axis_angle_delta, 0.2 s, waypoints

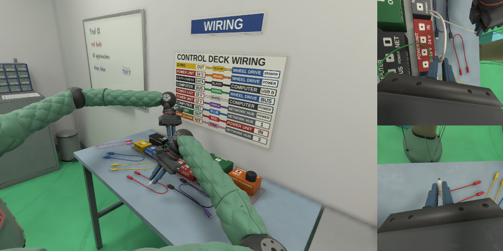R 606 49 87, -56 20 -80, -20 91 36, 11. L 793 191 171, -21 -49 -85, -98 13 16, 12. Base. Camera 268 -576 587, 60 73 -34, 78 -62 4

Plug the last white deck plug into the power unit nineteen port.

right position: 4.9 2.3 1.6; rotation: 0.60 -0.72 0.35 25.6; gripper: 0.0
left position: 6.4 0.0 1.5; rotation: -0.81 -0.55 -0.18 5.6; gripper: 0.0
base: 0.0 0.0 0.0
